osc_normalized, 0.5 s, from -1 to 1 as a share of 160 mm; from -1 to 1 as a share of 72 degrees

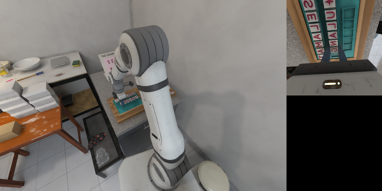R 507 132 63, 0 0 -100, -97 -25 0, 25. Base. Head -17 46. Camera -1 126 637, 67 -20 -72, -29 -96 0

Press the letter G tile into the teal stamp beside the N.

[0.001, 0.002, 0.029, 0.000, 0.000, 0.000, 1.00, 0.000, 0.000, 0.000, 0.000, 0.000]
